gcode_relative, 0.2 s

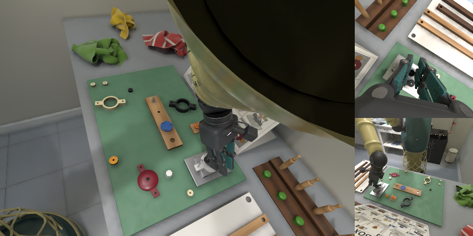R 758 -353 916, -3 -45 -89, -100 8 -1, 15. Base. Camera 498 -362 1361, 49 35 -80, 70 -71 12

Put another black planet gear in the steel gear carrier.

G91 G1 X-0.6 Y0.9 Z-5.4 A0.0 B0.0 C0.0 S9.6
